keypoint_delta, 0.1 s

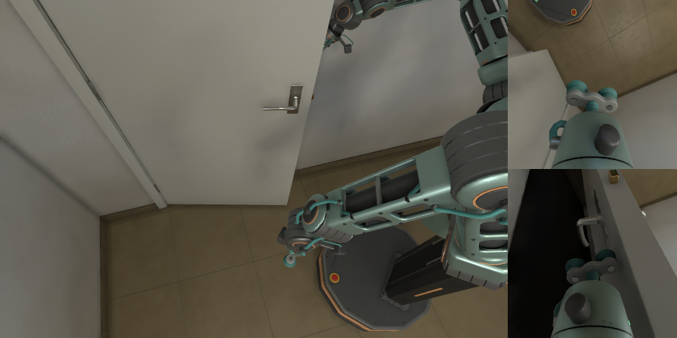R 170 728 857, -62 78 -7, 12 0 -99, 40. L 99 774 197, 0 100 0, -50 0 -86, 40. Camera 1854, 0 87 49, 100 0 0

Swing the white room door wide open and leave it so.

R500500470499501496502500496 L499501499500499500500499500
